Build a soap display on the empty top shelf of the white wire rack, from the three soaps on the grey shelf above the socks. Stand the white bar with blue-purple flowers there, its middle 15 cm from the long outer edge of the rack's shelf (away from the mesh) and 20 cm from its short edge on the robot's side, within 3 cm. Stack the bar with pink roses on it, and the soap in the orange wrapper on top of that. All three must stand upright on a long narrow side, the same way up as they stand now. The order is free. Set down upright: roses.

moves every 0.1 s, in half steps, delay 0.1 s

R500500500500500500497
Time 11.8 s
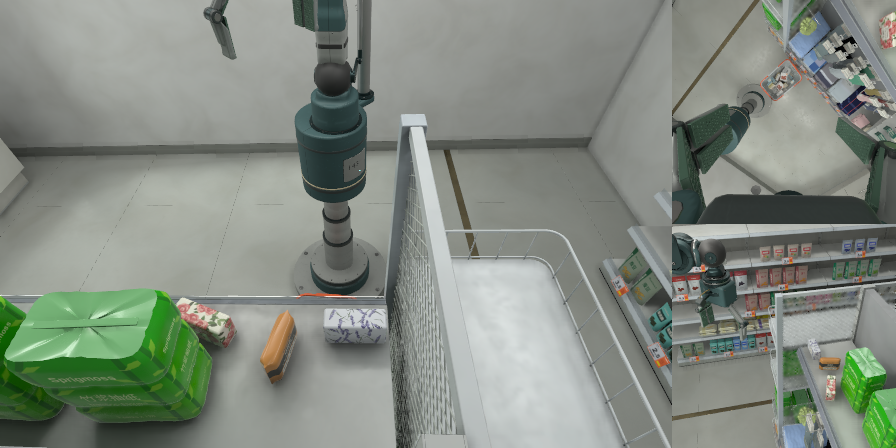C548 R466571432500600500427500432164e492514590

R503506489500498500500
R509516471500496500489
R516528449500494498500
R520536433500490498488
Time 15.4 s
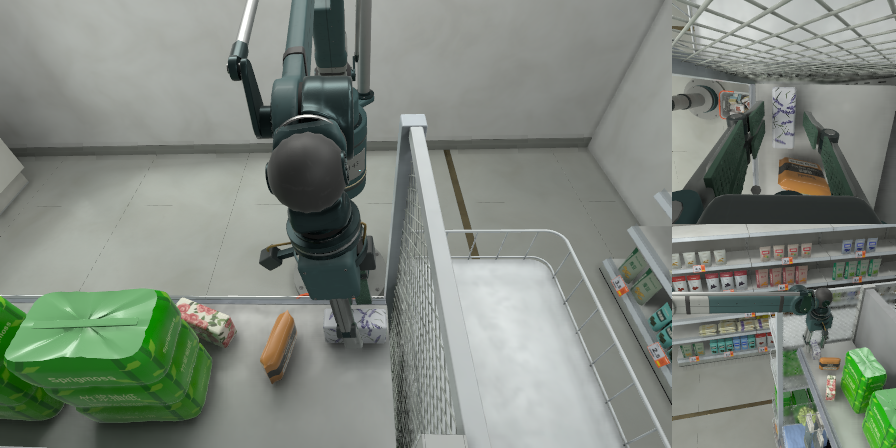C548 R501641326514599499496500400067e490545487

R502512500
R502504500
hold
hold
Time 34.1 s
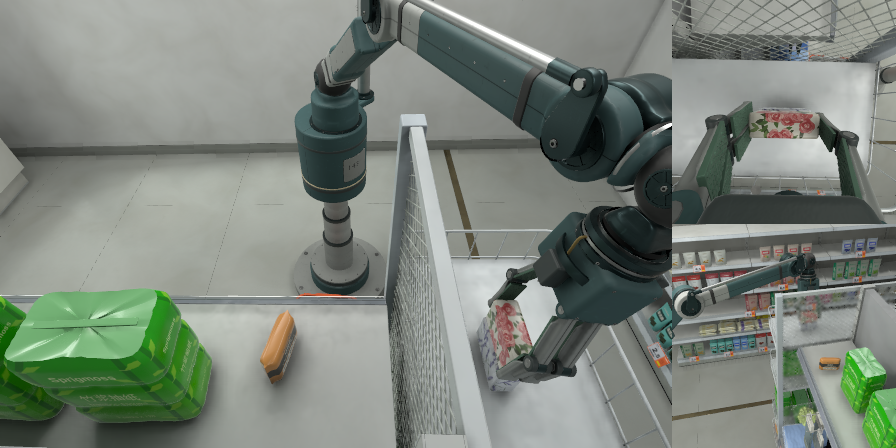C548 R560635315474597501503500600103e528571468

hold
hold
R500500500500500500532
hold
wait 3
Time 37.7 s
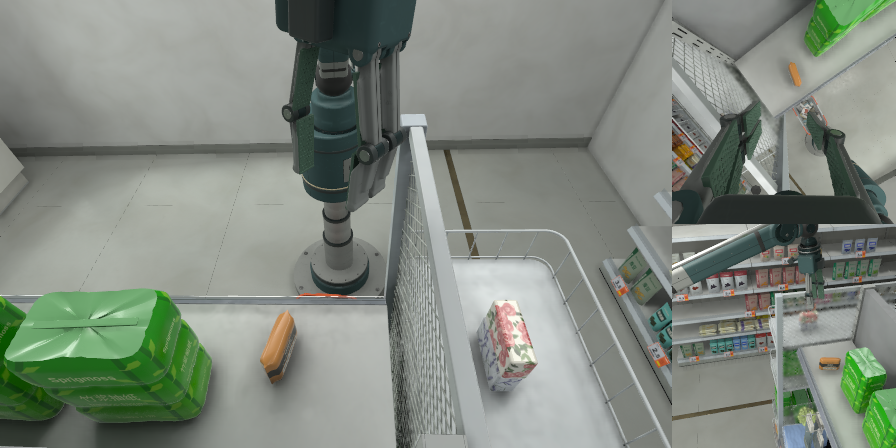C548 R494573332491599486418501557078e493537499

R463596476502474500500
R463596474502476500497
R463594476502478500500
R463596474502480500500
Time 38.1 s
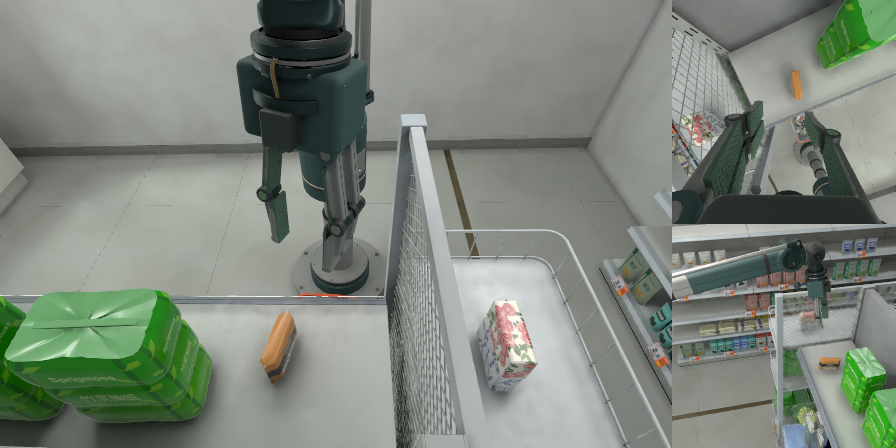C548 R485595327494599486408500540070e490537498

R461596475502482500500
R463594476502484500500
R466586480502490500500
R471572483502494501500
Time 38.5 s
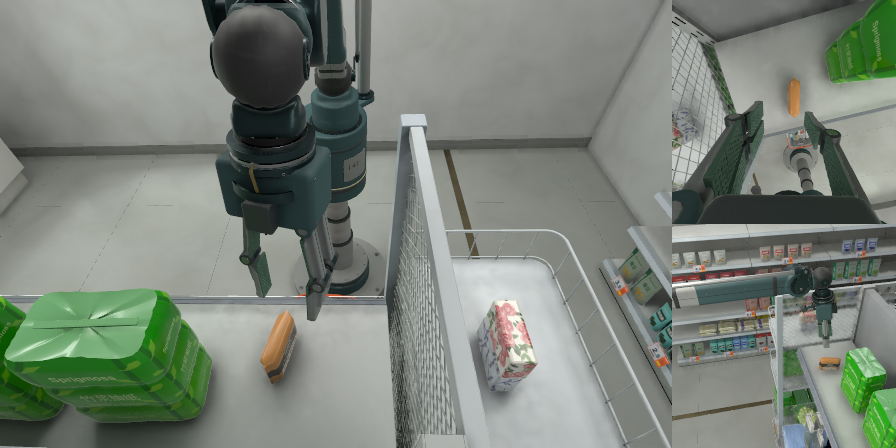C548 R477616321497599486404501527070e486541493

R480552486
R485536491
R491516496
hold
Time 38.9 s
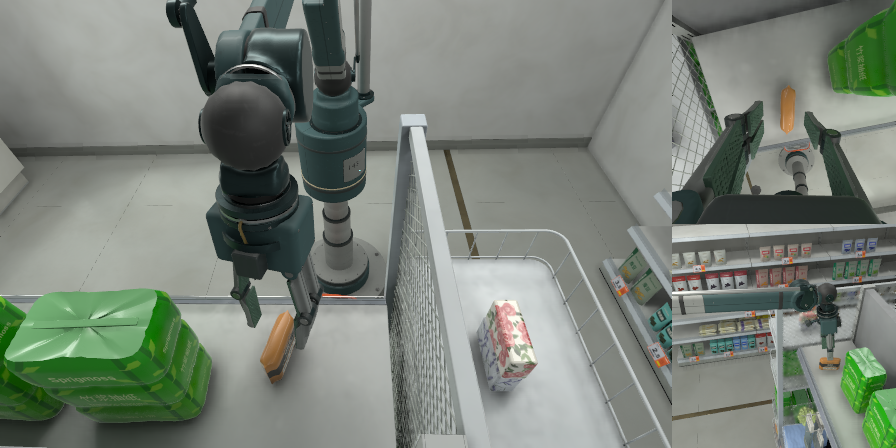C548 R473627319496599487403500525070e485543490

hold
R502500501
hold
hold
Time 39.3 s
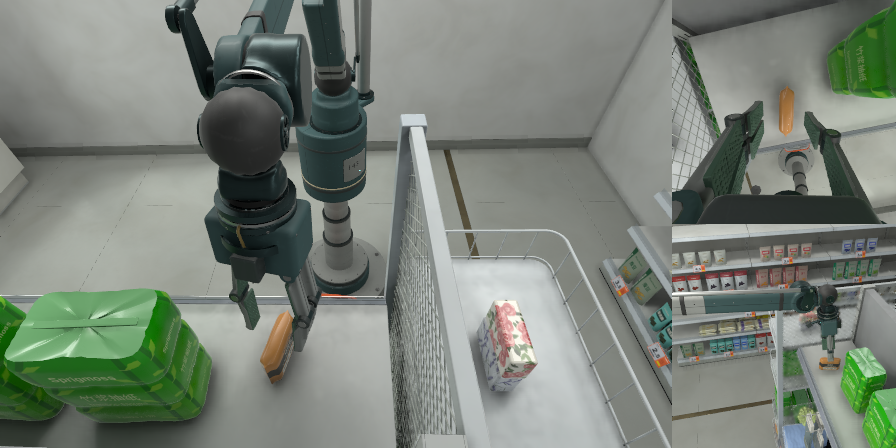C548 R473627319496599487403500526070e485543490

R494516500
R491536496
R490548494500502498500
R495548495500502500460
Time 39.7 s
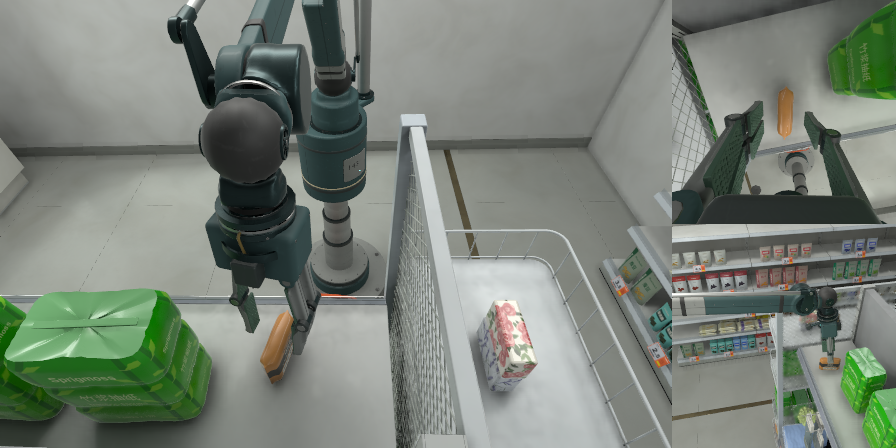C548 R471632318496599487403500526070e484544489

R497540497500502500460
R501528496500500500460
R500514498500500500460
R500502500500500500473
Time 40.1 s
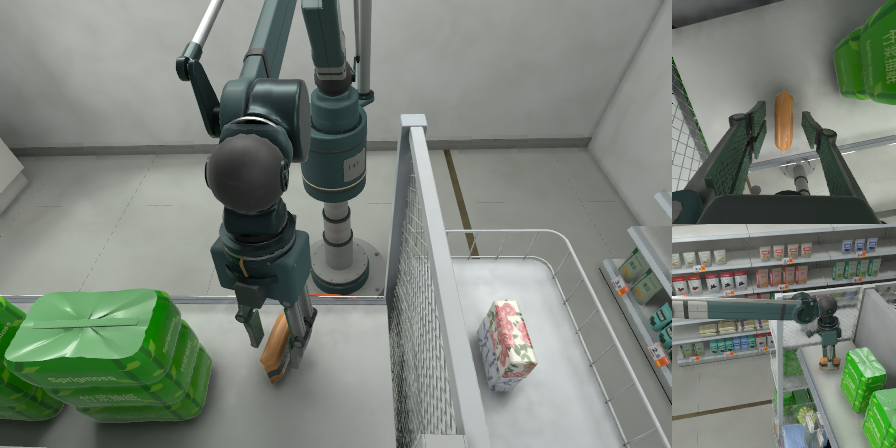C548 R471640317496599486404500527042e484545488

R500498500
hold
hold
R500500500500500500494
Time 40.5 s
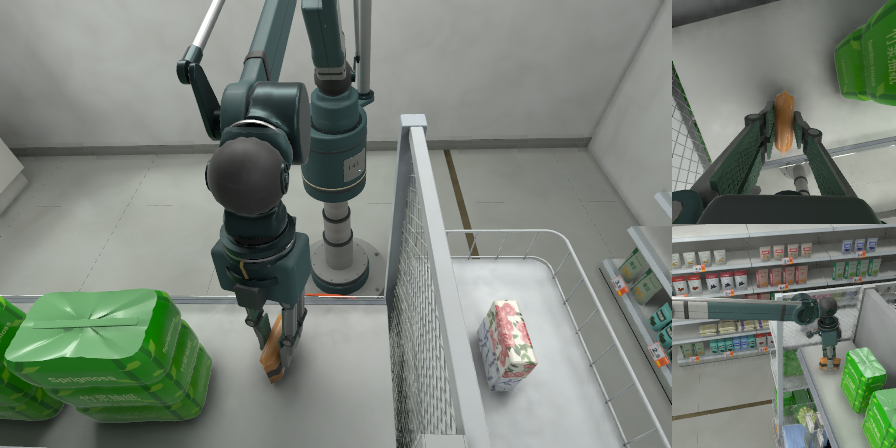C548 R471640317496599486404500527030e484545488

hold
hold
R500484502
R504464507
R510448524
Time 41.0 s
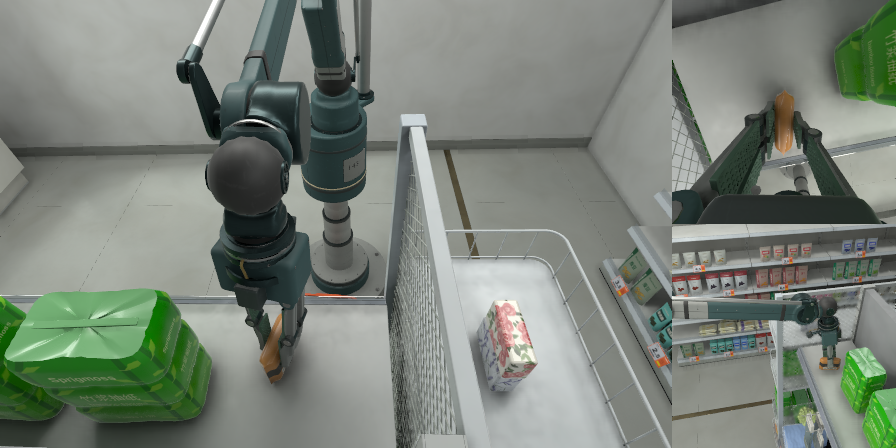C548 R471638317496599487404500527029e484544488

R519442545
R530446569
R536458586
R538466596502498500500
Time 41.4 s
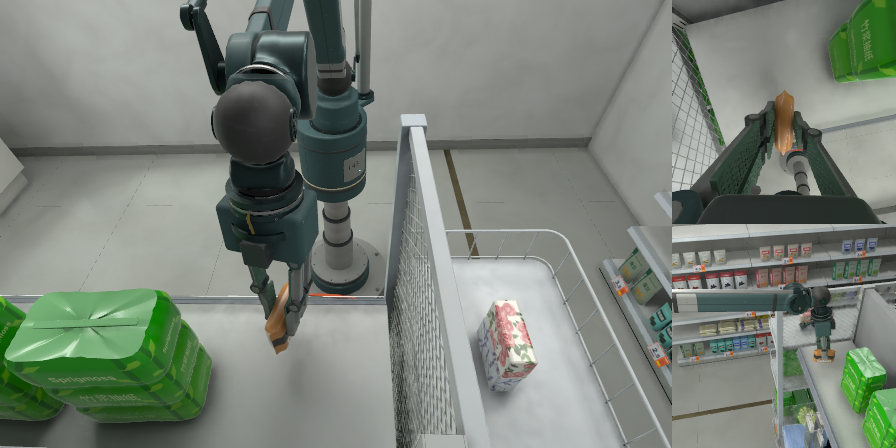C548 R476626329496599485404500527029e487534504

R539470598504496499500
R541476599
R541478599504496499500
R539478599504496499500
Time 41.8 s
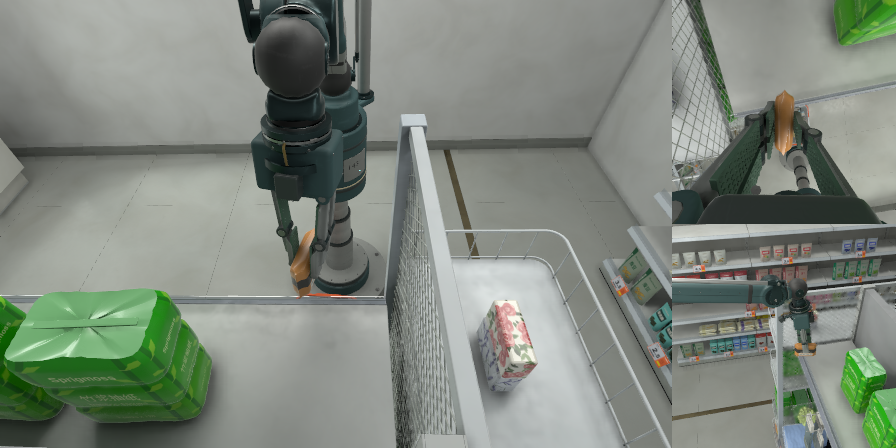C548 R485620351496599485403500525029e490523525

R539478599504496499500
R545480598504496499500
R548480595504494499500
R555480589504494499500
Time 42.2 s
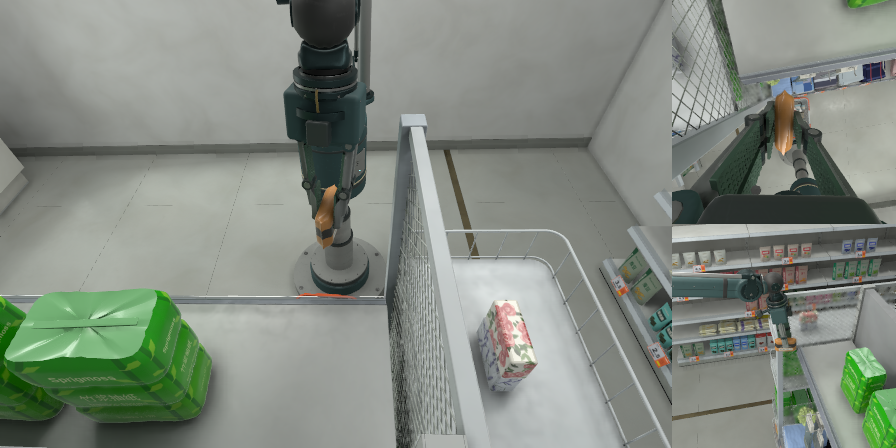C548 R494616373496599484402500521029e492517547

R566478582504494499500
R579478569504494499500
R590480554504494499500
R597482535503494497500
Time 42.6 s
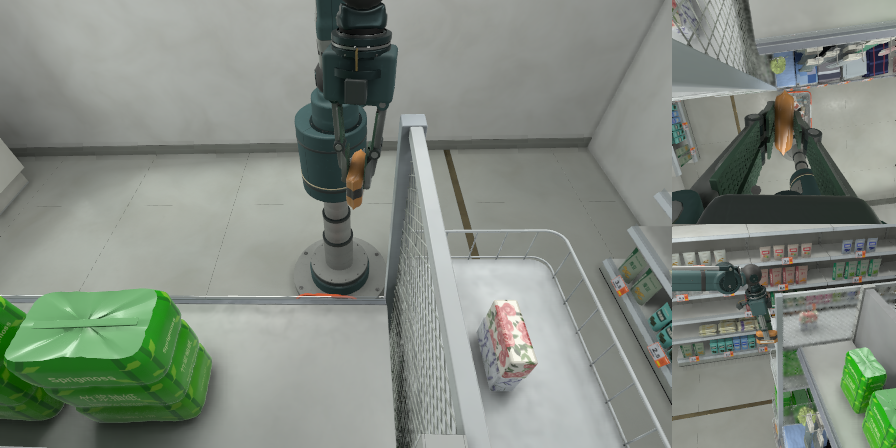C548 R510611390496599485401499517029e493514561

R604480519503494497500
R606478496503494497500
R603480474503494495500
R590482449501494496500
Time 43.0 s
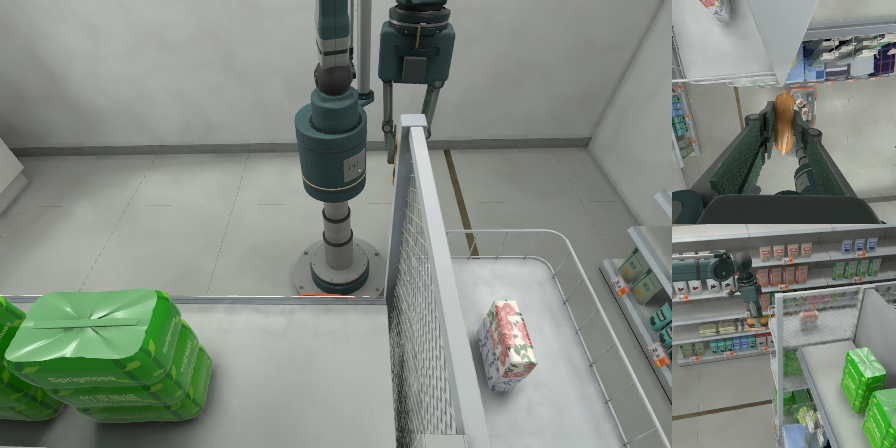C548 R532606392496599486401498513029e496515557

R579484427499494496500
R562488408499494496500
R547494398
R535498392497496497500
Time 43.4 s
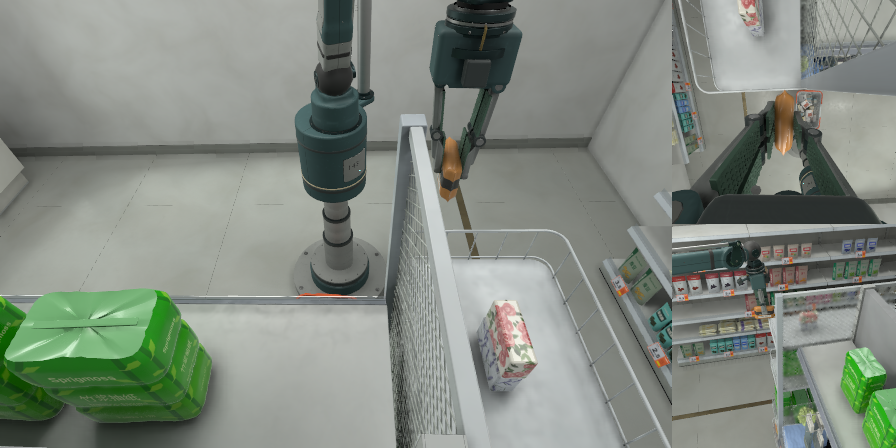C548 R548603376498599488400499509029e503520537

R528504390498494499500
R521508387496494499500
R517512386
R516512389496496499500
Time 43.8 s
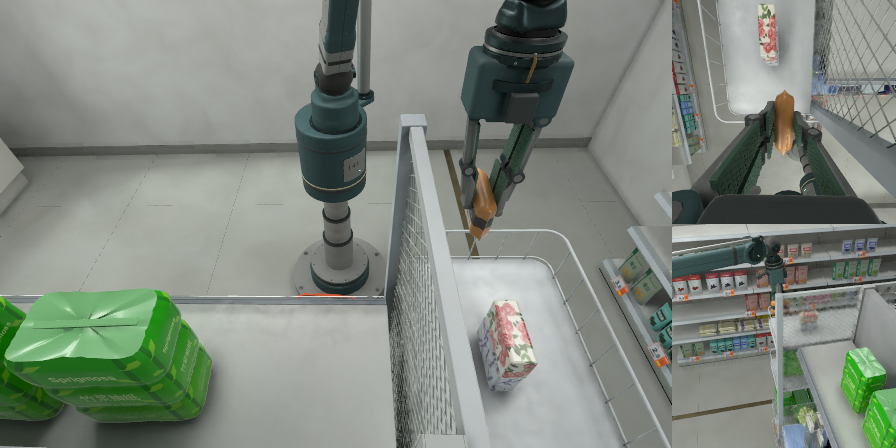C548 R554604353499599488400499505029e510530514

R516514389
R517512393496498499500
R516510397
R512520408
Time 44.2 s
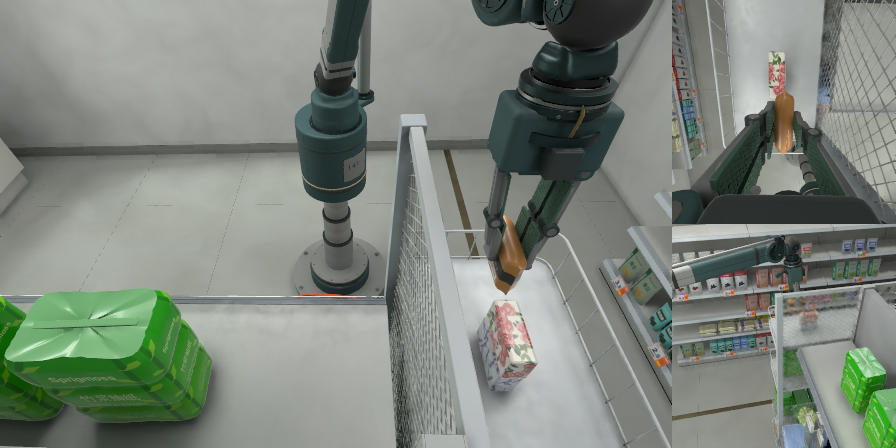C548 R557606330499599488400499504029e515545491

R512534423
R508538451
R502536477
R498522492
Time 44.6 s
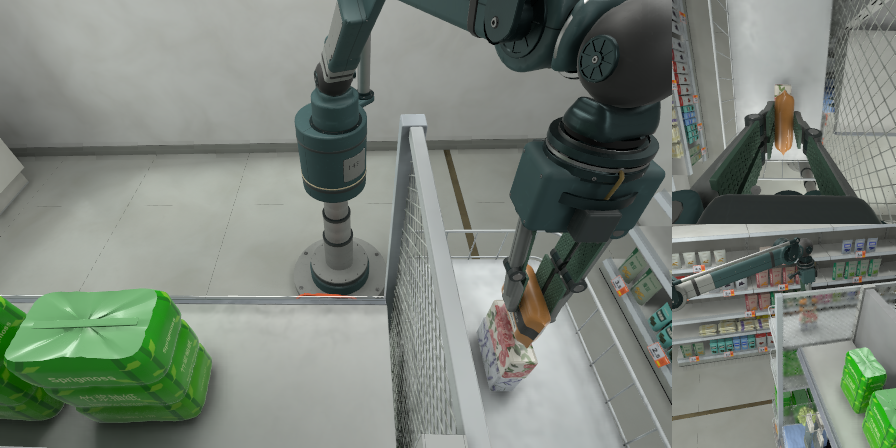C548 R560613316499599487400500504029e517554481

hold
hold
R500500500
R500504500
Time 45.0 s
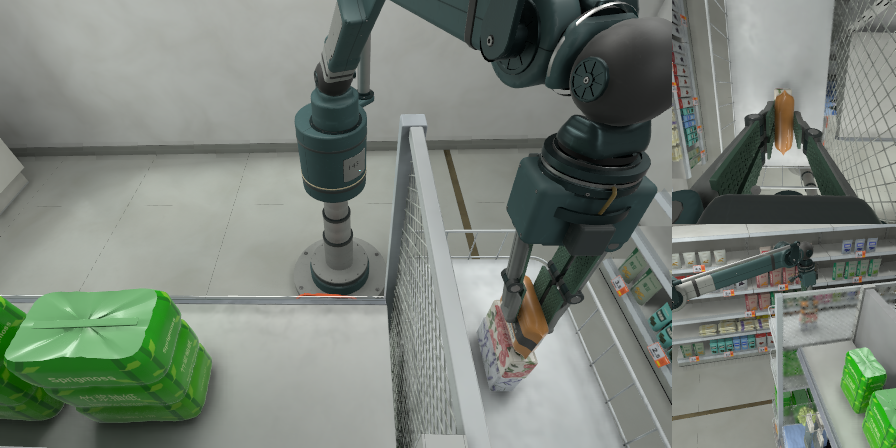C548 R559615315499599486400500504029e517553481

R500508500
R500512500
R500512500
R500510500
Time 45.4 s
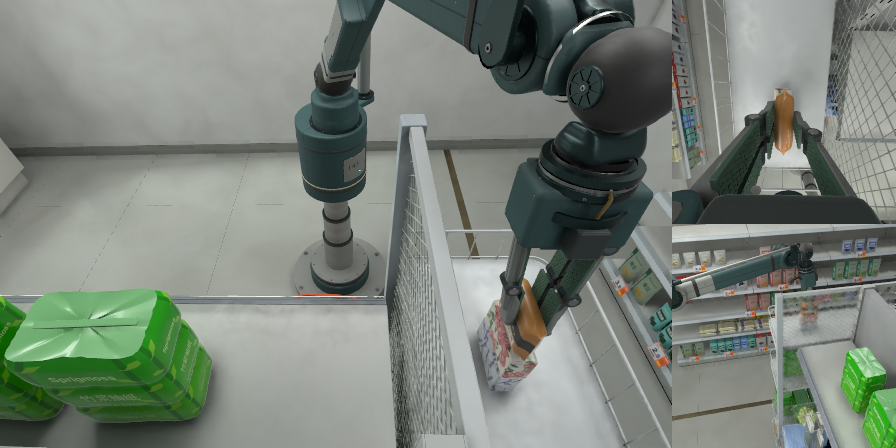C548 R559617315499599486400500504029e517553482

R500508500
R500500500
hold
hold
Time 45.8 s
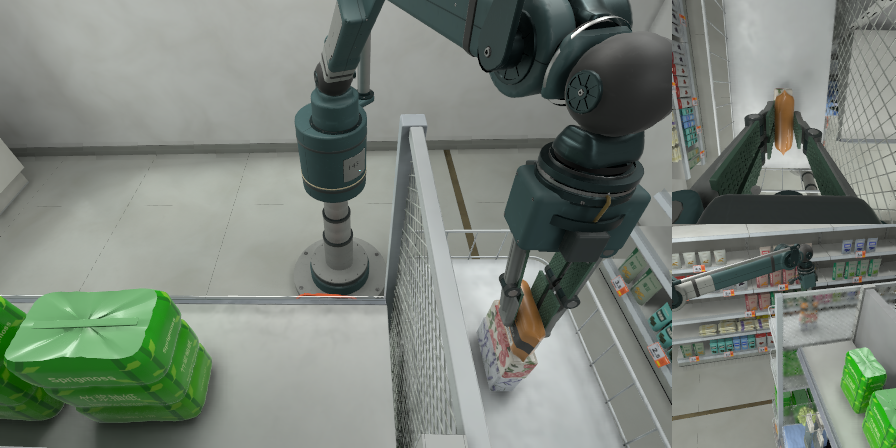C548 R559617315499599486400500504029e517553482

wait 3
R500500498500500500532
hold
R500500500
hold
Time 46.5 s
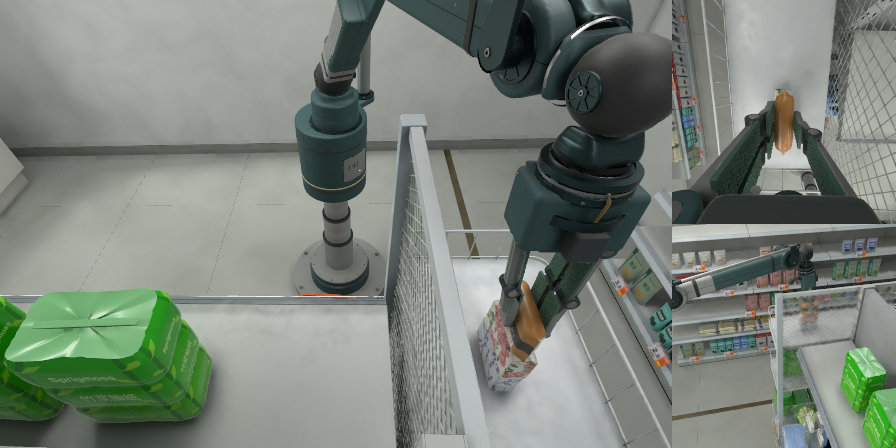C548 R559617315499599486400500504029e517553481

hold
hold
R500498500
R500484500
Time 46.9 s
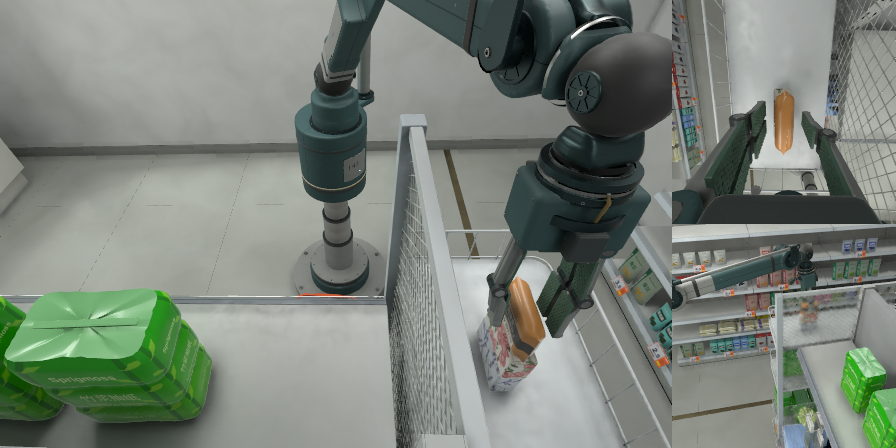C548 R559617315499599486400500504062e517553481

R500466500
R500446502
R500432506
R502428526
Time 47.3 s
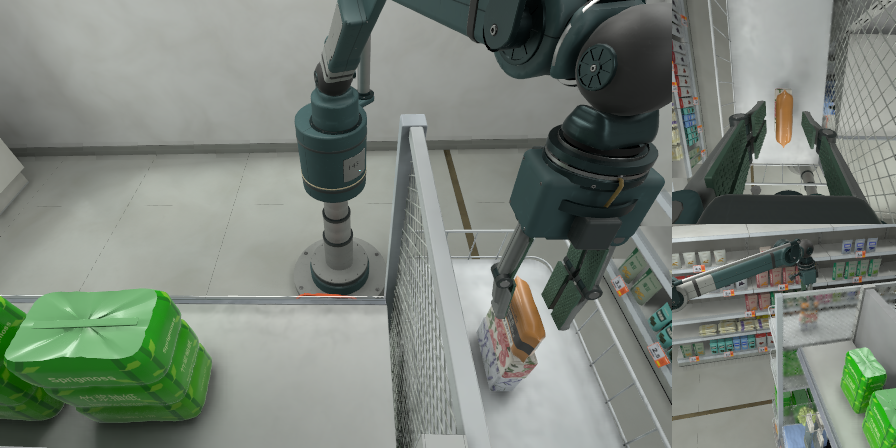C548 R559608316499599487400500504062e518554480

R506434550
R510454572
R511478584
R512490580
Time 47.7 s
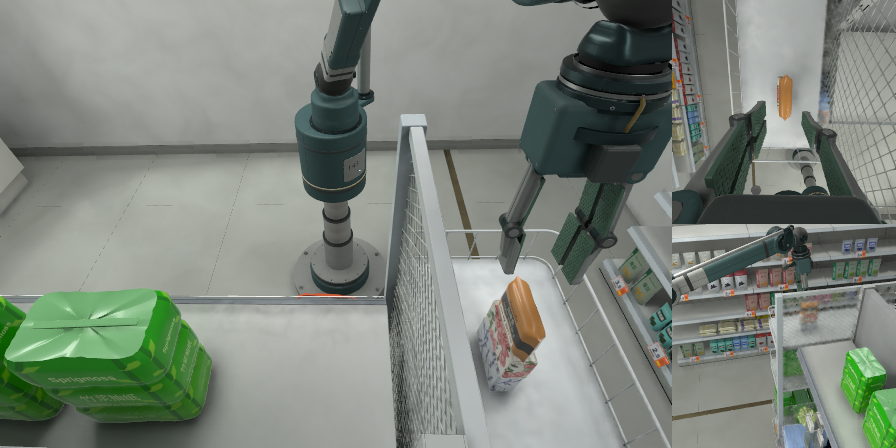C548 R561596328499599486400500504062e516542495

R509492568
R506496548
R504498534
R504500517
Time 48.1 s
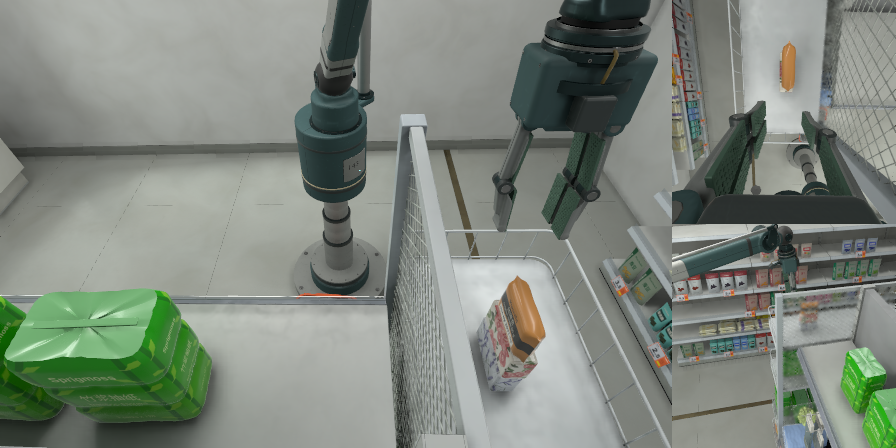C548 R562595341499599485400500504062e514534507

hold
R500500500
hold
hold
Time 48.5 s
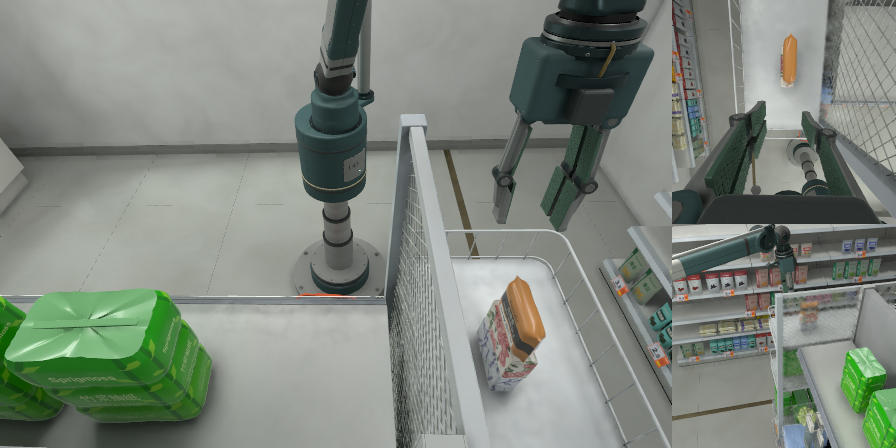C548 R563595343499599486400500504062e514534507

hold
hold
hold
hold
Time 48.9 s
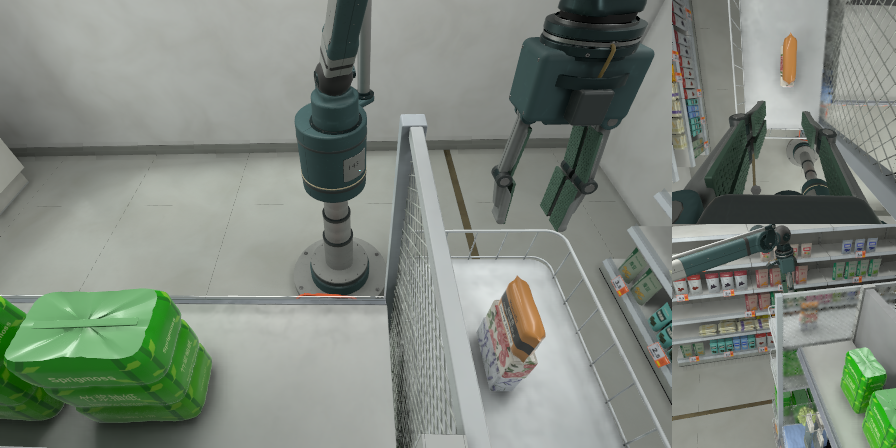C548 R563595343499599486400500504062e514534507

hold
hold
hold
hold
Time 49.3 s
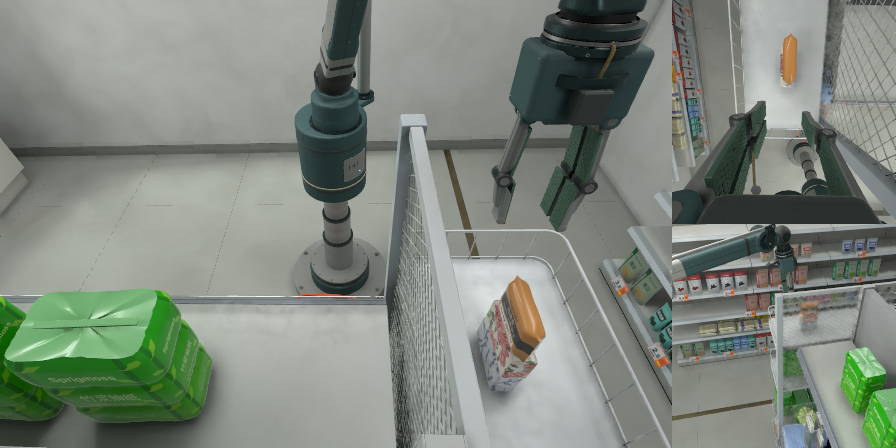C548 R563595343499599486400500504062e514534507

done
